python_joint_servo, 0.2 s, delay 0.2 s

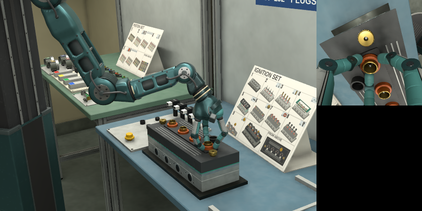R joints -19 18 89 -16 -69 -157, 528 122 125, 1 -1 -100, -100 6 -1, 33, tips 0 -23 152, 22 13 152, -23 13 152. Torso joints 845. Base. Camera 910 -1139 715, -38 87 -33, 92 38 -6
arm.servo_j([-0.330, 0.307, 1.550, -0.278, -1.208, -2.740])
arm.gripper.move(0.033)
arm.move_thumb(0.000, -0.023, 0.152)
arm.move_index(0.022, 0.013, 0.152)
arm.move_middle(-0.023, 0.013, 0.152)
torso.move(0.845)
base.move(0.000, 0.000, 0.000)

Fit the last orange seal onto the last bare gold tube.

arm.servo_j([-0.331, 0.307, 1.557, -0.278, -1.215, -2.742])
arm.gripper.move(0.039)
arm.move_thumb(0.000, -0.026, 0.153)
arm.move_index(0.026, 0.015, 0.153)
arm.move_middle(-0.026, 0.015, 0.152)
